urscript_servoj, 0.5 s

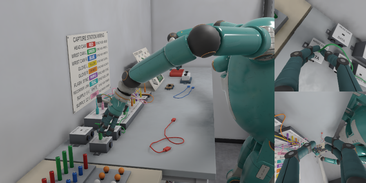R joints 67 91 -64 92 -33 77 16, 415 -308 1005, -12 74 -67, -97 7 25, 23, tips 0 -21 145, 12 19 147, -12 19 147. L joints 86 79 -96 92 -109 37 -13, 597 398 881, 53 1 -85, 42 -87 25, 7, tips 0 9 147, 12 -8 145, -12 -22 146. Torso joints 474. Base. Camera 201 1360 1275, 25 -94 -24, -97 -25 -3
servoj([1.1746, 1.5920, -1.1232, 1.6026, -0.5808, 1.3403, 0.2790]) # right
rq_move(209) # right
set_thumb([0.000, -0.021, 0.145]) # right
set_index([0.012, 0.019, 0.147]) # right
set_middle([-0.012, 0.019, 0.147]) # right
servoj([1.4945, 1.3708, -1.6732, 1.6019, -1.9008, 0.6480, -0.2350]) # left
rq_move(241) # left
set_thumb([0.000, 0.009, 0.147]) # left
set_index([0.012, -0.008, 0.145]) # left
set_middle([-0.012, -0.022, 0.146]) # left
set_torso([0.474])
set_base([0.000, 0.000, 0.0000])

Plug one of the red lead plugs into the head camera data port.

set_thumb([0.000, -0.020, 0.145]) # right
set_middle([-0.012, 0.020, 0.147]) # right
rq_move(255) # left
set_thumb([0.000, 0.008, 0.141]) # left
set_index([0.012, 0.008, 0.138]) # left
set_middle([-0.012, -0.023, 0.146]) # left
